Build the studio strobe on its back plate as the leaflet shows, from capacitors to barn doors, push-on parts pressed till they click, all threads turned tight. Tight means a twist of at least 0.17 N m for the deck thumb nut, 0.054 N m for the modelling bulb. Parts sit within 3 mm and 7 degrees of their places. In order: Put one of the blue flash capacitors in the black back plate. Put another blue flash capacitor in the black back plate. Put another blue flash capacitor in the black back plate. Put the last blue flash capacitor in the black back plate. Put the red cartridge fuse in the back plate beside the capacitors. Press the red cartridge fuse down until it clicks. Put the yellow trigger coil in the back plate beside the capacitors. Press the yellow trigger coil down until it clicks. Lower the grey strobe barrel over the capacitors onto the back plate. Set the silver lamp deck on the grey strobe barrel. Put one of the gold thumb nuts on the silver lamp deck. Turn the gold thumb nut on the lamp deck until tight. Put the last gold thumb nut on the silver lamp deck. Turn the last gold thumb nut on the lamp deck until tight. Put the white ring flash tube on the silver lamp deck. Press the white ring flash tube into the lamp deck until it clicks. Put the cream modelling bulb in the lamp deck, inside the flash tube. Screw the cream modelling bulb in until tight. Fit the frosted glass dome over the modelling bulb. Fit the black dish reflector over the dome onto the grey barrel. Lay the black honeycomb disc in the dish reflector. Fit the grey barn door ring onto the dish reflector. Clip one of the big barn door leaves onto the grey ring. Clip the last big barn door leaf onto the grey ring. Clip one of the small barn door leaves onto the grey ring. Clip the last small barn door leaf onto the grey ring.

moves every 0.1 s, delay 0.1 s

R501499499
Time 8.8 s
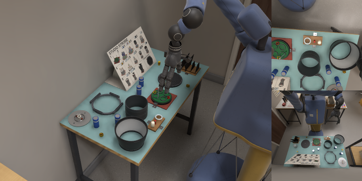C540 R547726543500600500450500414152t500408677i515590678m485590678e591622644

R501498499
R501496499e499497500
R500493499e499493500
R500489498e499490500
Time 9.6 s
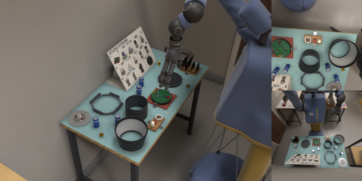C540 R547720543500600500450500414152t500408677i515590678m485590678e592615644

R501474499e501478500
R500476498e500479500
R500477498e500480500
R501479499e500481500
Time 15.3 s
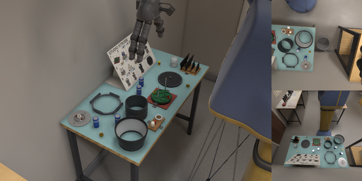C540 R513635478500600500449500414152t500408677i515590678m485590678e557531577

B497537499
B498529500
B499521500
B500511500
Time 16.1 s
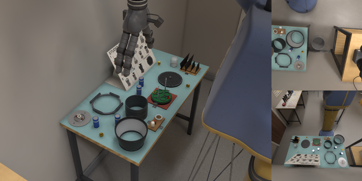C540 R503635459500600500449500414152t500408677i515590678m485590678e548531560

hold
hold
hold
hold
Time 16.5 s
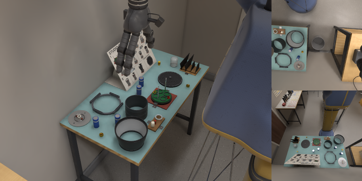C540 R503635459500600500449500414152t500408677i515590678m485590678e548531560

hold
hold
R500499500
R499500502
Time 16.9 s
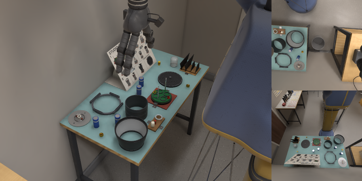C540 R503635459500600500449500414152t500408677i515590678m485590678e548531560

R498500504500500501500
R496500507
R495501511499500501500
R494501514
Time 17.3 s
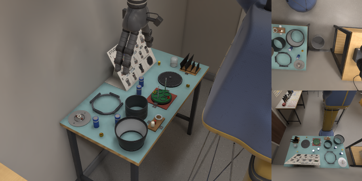C540 R502635461499600500449500414152t500408677i515590678m485590678e549531562

R493501517499500501500
R492502519499500502500
R491503522499501502500
R491504525499501502500
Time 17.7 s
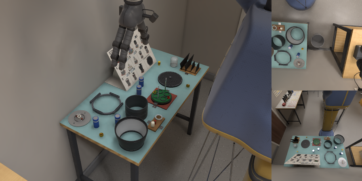C540 R498636469498600498449497414152t500408677i515590678m485590678e550533570

R490505527499500502500e503511527
R490506529500500502500e503512528
R490507532500501502500
R490510535500501502500
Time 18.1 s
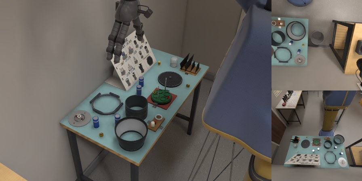C540 R493639482495600496448494415152t500408677i515590678m485590678e552537582

R491511536499500503500
R493512538
R494514541500501502500
R494516542500501502500e510521535
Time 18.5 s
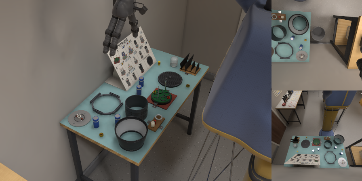C540 R489644499492599494448491415152t500408677i515590678m485590678e556543596

R496519543500501502500e511523537
R498520544501501502500e514522536
R500522545501501502500
R503524545
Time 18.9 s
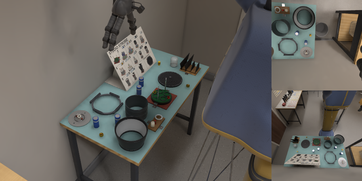C540 R486651517489599493447489416152t500408677i515590678m485590678e561552612

R505526546501501501500
R508528546
R510529545
R512530544
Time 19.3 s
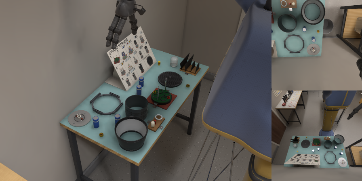C540 R488665541487599494447488416152t500408677i515590678m485590678e570563628

R515531542502501500500
R518532541
R521533539
R523533538502501499500
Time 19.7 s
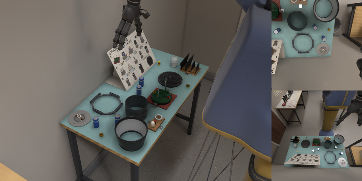C540 R494679561487599495446489417152t500408677i515590678m485590678e581575641

R524533536
R526533533502500499500
R527532530502500498500
R529531528
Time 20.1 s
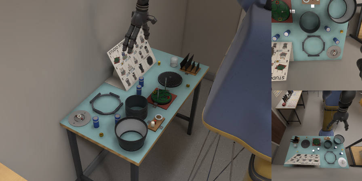C540 R503693577488599496445491417152t500408677i515590678m485590678e593587652

R530531526501500498500
R530530524501500498500
R530529521501500498500
R531527519502499498500
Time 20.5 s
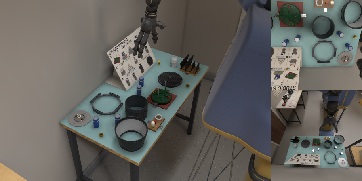C540 R518709591491600498445493417152t500408677i515590678m485590678e606598659

R531525516502499497500
R529523514
R528522512501500498500
R527520510501500498500
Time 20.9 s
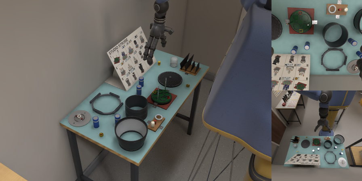C540 R531721600494600499446496416152t500408677i515590678m485590678e618606663

R525517508501500498500
R524516507500500498500
R521514506500499498500
R519512504
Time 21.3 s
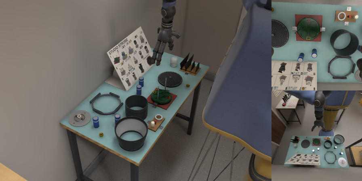C540 R542730605497600499446498416152t500408677i515590678m485590678e628613666

R517510503501500499500
R514508502501500499500
R511505501
R509504500500500499500
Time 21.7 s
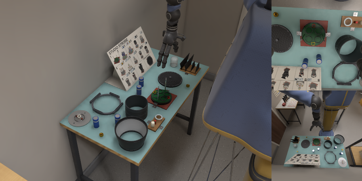C540 R549735607499600500447499415152t500408677i515590678m485590678e634617667

R506502500
R503500499
hold
hold
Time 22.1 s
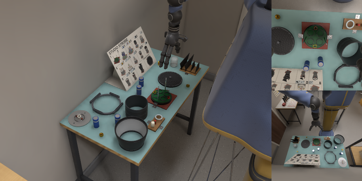C540 R552737608500600500447500415152t500408677i515590678m485590678e636618667

hold
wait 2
R501498497
hold
R500498497
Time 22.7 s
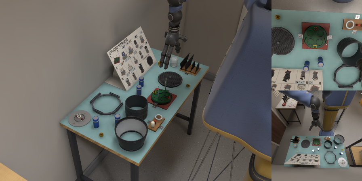C540 R553736608500600500447500415152t500408677i515590678m485590678e636618667

R500498498
hold
R498501499t500505500i500495500m500495500
R491510502t500512500i500488500m500488500
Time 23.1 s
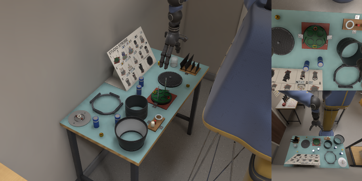C540 R552736607500600500447500415152t500408677i515590678m485590678e636618667

R483522506
R473534511t500510499i500490499m500490499e474514499
R466541513501499500500t500508499i500490499m500490499
R463544514t500507500i500489500m500489500
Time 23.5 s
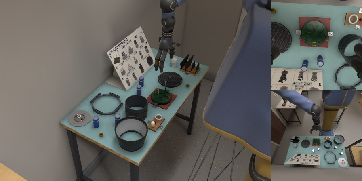C540 R545746610501600500447500415135t500420677i515578678m485578678e628622667

R464545514t500506500i500488500m500488500
R465545515t500506500i500487500m500487500e470523496
R465544515t500507500i500488500m500488500
R464544515t500508500i500488500m500488500
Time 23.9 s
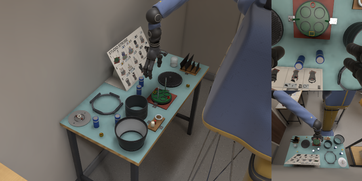C540 R527769618501600500448501415109t500430677i515562678m485562678e611631665

R464544514501499501500t500508500i500488500m500488500e469525492
R467540512t500509500i500488500m500488500e471523491
R472534510t500509500i500488500m500488500e475521491
R480523507t500510500i500488500m500488500e483517493
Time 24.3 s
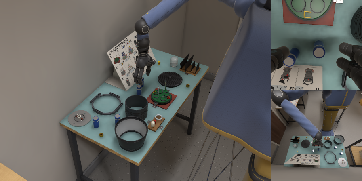C540 R511789624502600500448501414086t500440677i515548678m485548678e596642661

R487514504t500510500i500489500m500489500e491510496
R494506502t500510500i500495500m500495500
Rt500512500i500496500m500496500
Rt500512500
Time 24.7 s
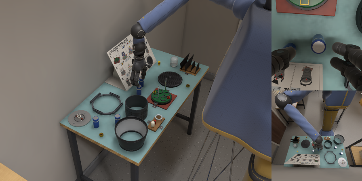C540 R506795627501600500448501414064t500451677i515537678m485537678e590646658

Rt500503500i500496500m500496500
Rt500501500i500499500m500499500
R500505498t500504500i500498500m500498500
R501518498500500501500t500515497i500491498m500491498
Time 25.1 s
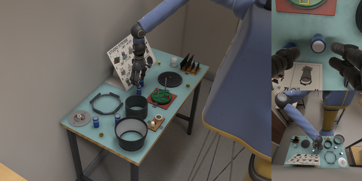C540 R506795626501600500448501414054t500458677i515535678m485535678e590646658

R501525498t500503500i500501500m500501500
R501523498t500500501
R500515498t500495501
hold
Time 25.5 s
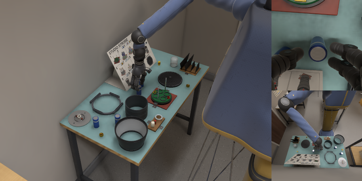C540 R506805626500600500448500414048t500464677i515534678m485534678e588653657

R501499499
hold
hold
Rt500505500i500495500m500495500
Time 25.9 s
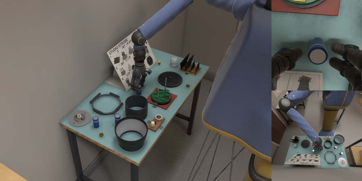C540 R507806626500600500448500414050t500463676i515535678m485535678e588654657

hold
hold
Rt500505500i500495500m500495500
Rt500504500i500495500m500495500
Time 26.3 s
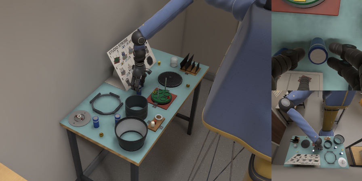C540 R506806626500600500448500414041t500467676i515531678m485531678e588654657

Rt500504500m500495500
Rt500504500i500495500m500495500
Rt500504500i500495500m500495500
Rt500504500m500495500
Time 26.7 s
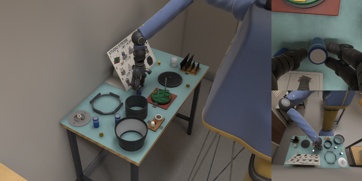C540 R507806626500600500448500414031t500472676i515525678m485525678e588654657

Rt500504500i500495500m500495500
Rt500506499i500496499m500496499
Rt500518493i500487495m500487495
Rt500529487i500478491m500478491
Rt500531485i500476490m500476490
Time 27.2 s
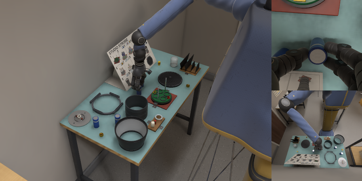C540 R507806626500600500448500414025t500475676i515522678m485522678e588654657

Rt500531485i500475490m500475489
Rt500530486
hold
Rm500475490
hold
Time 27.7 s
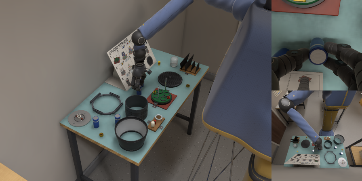C540 R507806626500600500448500414023t500477676i515522678m485522678e588654657

R502492499
R504480499e506487504
R515473498
R533473495
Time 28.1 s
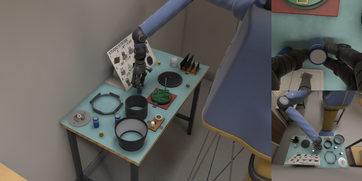C540 R508801626499600500448500414023t500477676i515522678m485522678e590651658

R547477495499500500500
R554482495499500501500e551489514
R553487495e548491511
R547492495499500500500e544496508
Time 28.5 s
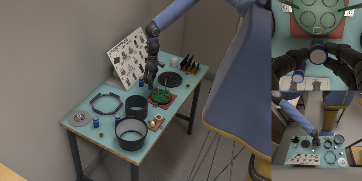C540 R529792625498600500448499414023t500477676i515522678m485522678e608645664

R534499496e530501504
R518507497
R508509498
hold
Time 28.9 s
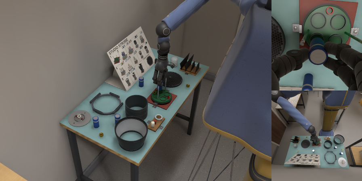C540 R541794624498600499448498414023t500477676i515522678m485522678e621644666

R501499499
hold
hold
R500499498
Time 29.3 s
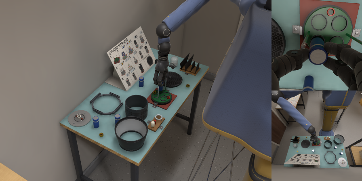C540 R542794624498600499448498414023t500477676i515522678m485522678e622645666

hold
R500499498
hold
hold
R501500498
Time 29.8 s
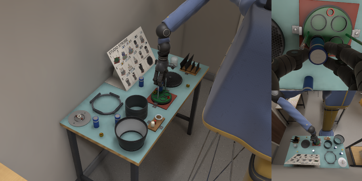C540 R542795624498600499448498414023t500477676i515522678m485522678e622645666

R500502498
R500503499
R500503499500500501500
R500504499
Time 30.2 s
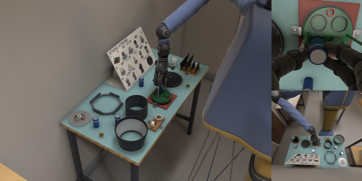C540 R542796624498600499448498414023t500477676i515522678m485522678e621646666

R500504499
R501504498
R501505498
R501506498
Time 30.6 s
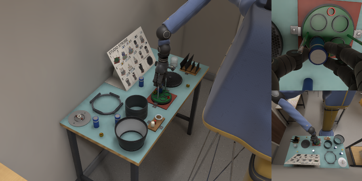C540 R542798624498600499448498414023t500477676i515522677m485522678e621647666

R501507498
R501507499
hold
hold
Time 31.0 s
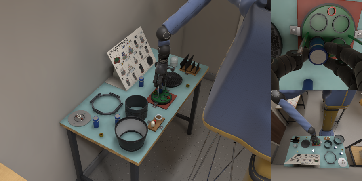C540 R542799624498600499448498414023t500477675i515522677m485522678e621648666

R501501498t500522491i500481493m500480493
R501498498t500508497i500493498m500493498
R501497498t500499500i500501500m500501500
R501494498t500498500i500502500m500502500
R500482499t500497500i500503500m500503500e503490501
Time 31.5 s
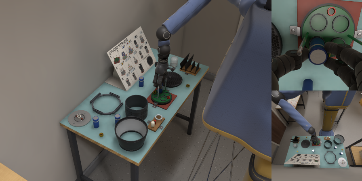C540 R542799624498600499448498414026t500475676i515523678m485524678e621648666

R496472502t500497500i500504500m500503500e502484501
R482475514t500489500i500512500m500511500e494487500
R468484525500500499500t500491501i500510500e481492498
R457497534501500498500i500508500e470499496
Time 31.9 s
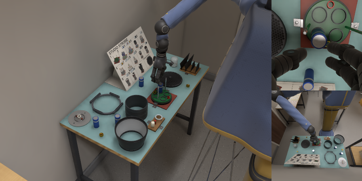C540 R536790628497600499448498414040t500468676i515530678m485530678e621642666

R455508536t500497501e462506493
R459511533e465506493
R464507529501500500500t500499500
R474504521
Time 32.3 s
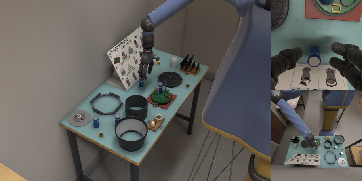C540 R517793644500600499448499414050t500463677i515535678m485536678e606643664

R483502514
R492501506
R498499501501500500500
hold
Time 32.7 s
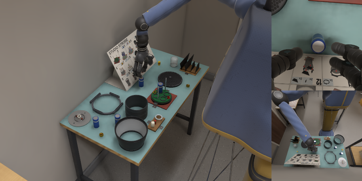C540 R511794649500600500448500414050t500463677i515536678m485536678e600645662

hold
R501512498
R501525497
R501527498
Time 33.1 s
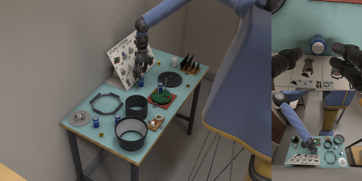C540 R511799649500600500448500414050t500463677i515536678m485536678e599646661

R500520499e493513496
R501510499e494506497
hold
R501499498
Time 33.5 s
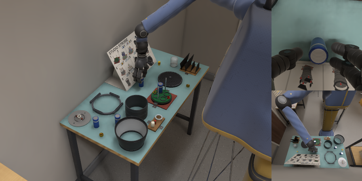C540 R511806649500600500448500414050t500463677i515536678m485536678e596651660

hold
Rt500504500i500496500m500495500
R500498499t500505500i500495500
Rt500505500m500495500
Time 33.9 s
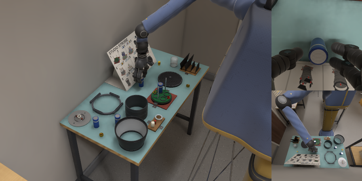C540 R511806649500600500448500414047t500465677i515534678m485534678e596651660

Rt500505500i500495500m500495500
Rt500505500i500495500m500495500
Rt500505500m500495500
Rt500505500i500495500m500495500
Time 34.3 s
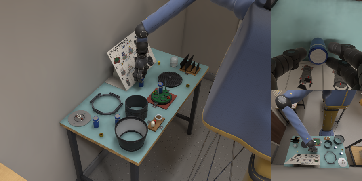C540 R511806649500600500448500414035t500471677i515528678m485528678e596651660

Rt500505500i500495500m500495500
Rt500505500m500495500
Rt500501500i500500501m500499500
Rt500512496i500492498m500491497
Rt500523490i500482493m500482493
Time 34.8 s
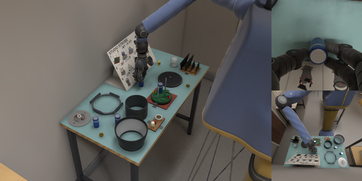C540 R511806649500600500448500414027t500475677i515525678m485524679e596651660

Rt500532484i500475489m500475489
Rt500530485
Rt500530485i500475490m500475490
hold
